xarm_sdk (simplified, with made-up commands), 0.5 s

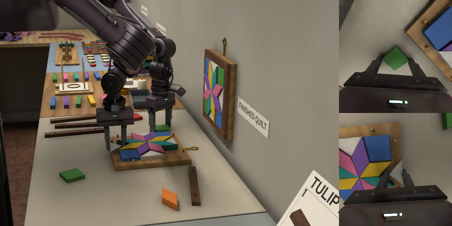R 285 -2 34, 0 0 -100, -100 -1 0, 37. L 466 183 16, 0 0 -100, -79 -62 1, 76. Base. Camera 151 -1359 600, 21 92 -32, 98 -22 1
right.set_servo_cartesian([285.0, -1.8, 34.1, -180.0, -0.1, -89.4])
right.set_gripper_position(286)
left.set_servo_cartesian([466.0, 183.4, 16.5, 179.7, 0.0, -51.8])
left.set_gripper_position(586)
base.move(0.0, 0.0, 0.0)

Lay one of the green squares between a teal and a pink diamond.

right.set_servo_cartesian([284.9, -2.0, 33.7, -179.9, -0.1, -89.5])
right.set_gripper_position(402)
left.set_servo_cartesian([466.0, 183.0, 16.6, 180.3, 0.0, -51.8])
left.set_gripper_position(546)
base.move(-0.1, 0.0, 0.0)
